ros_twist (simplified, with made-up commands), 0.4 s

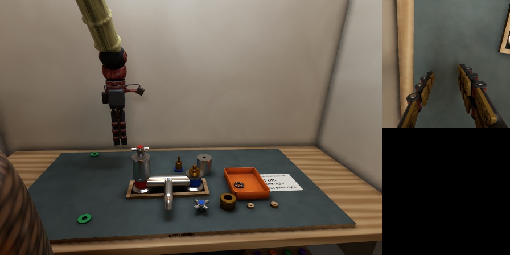R 742 69 120, 1 0 -100, -93 -37 0, 47. Base. Camera -3 -287 448, 93 12 -34, 14 -99 3

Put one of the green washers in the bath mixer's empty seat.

twist: {linear: {x: 0.043, y: 0.228, z: -0.042}, angular: {x: 0.00, y: 0.00, z: -0.08}}
gripper: {position: 0.047}
cmd_vel: {linear: {x: 0.000, y: 0.000}, angular: {z: 0.000}}
